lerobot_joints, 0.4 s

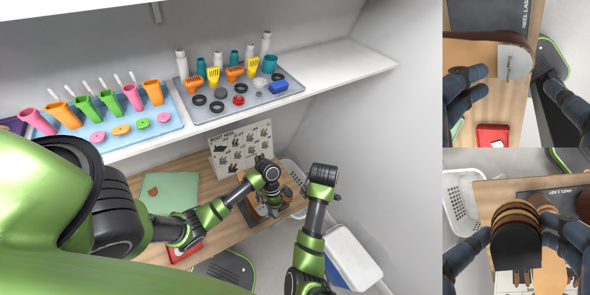R joints -4 3 115 152 88 40, 509 -243 1101, 0 0 -100, -74 68 0, 46, tips 0 -32 145, 12 31 146, -12 32 146. L joints -35 8 101 43 -109 96, 383 -74 1059, 0 0 -100, -68 -73 0, 57, tips 0 38 145, 12 -37 147, -12 -37 147. Torso joints 832. Base. Head 22 54. Camera 101 26 1828, 54 22 -81, 37 -93 0
{"right_j1.pos": -4.1, "right_j2.pos": 2.6, "right_j3.pos": 114.8, "right_j4.pos": 152.0, "right_j5.pos": 87.7, "right_j6.pos": 40.2, "right_grip.pos": 37, "right_thumb_x.pos": 0.0, "right_thumb_y.pos": -31.6, "right_thumb_z.pos": 144.9, "right_index_x.pos": 11.5, "right_index_y.pos": 31.5, "right_index_z.pos": 146.3, "right_middle_x.pos": -11.5, "right_middle_y.pos": 32.0, "right_middle_z.pos": 146.1, "left_j1.pos": -34.7, "left_j2.pos": 7.9, "left_j3.pos": 101.0, "left_j4.pos": 42.5, "left_j5.pos": -109.4, "left_j6.pos": 96.3, "left_grip.pos": 45, "left_thumb_x.pos": 0.0, "left_thumb_y.pos": 37.7, "left_thumb_z.pos": 145.4, "left_index_x.pos": 11.5, "left_index_y.pos": -36.5, "left_index_z.pos": 146.7, "left_middle_x.pos": -11.5, "left_middle_y.pos": -36.7, "left_middle_z.pos": 146.6, "t1.pos": 832.3, "forward.pos": 0.0, "left.pos": 0.0, "turn_left.pos": 0.0, "pan.pos": 21.8, "tilt.pos": 54.3}

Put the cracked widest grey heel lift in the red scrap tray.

{"right_j1.pos": -4.2, "right_j2.pos": 2.7, "right_j3.pos": 114.7, "right_j4.pos": 151.9, "right_j5.pos": 87.7, "right_j6.pos": 40.3, "right_grip.pos": 25, "right_thumb_x.pos": 0.0, "right_thumb_y.pos": -15.8, "right_thumb_z.pos": 140.9, "right_index_x.pos": 11.5, "right_index_y.pos": 19.2, "right_index_z.pos": 143.9, "right_middle_x.pos": -11.5, "right_middle_y.pos": 18.1, "right_middle_z.pos": 143.2, "left_j1.pos": -34.3, "left_j2.pos": 6.7, "left_j3.pos": 94.9, "left_j4.pos": 41.1, "left_j5.pos": -104.0, "left_j6.pos": 91.4, "left_grip.pos": 33, "left_thumb_x.pos": 0.0, "left_thumb_y.pos": 29.0, "left_thumb_z.pos": 145.4, "left_index_x.pos": 11.5, "left_index_y.pos": -28.1, "left_index_z.pos": 146.7, "left_middle_x.pos": -11.5, "left_middle_y.pos": -28.2, "left_middle_z.pos": 146.7, "t1.pos": 832.4, "forward.pos": 0.0, "left.pos": -0.3, "turn_left.pos": 0.0, "pan.pos": 21.6, "tilt.pos": 54.3}
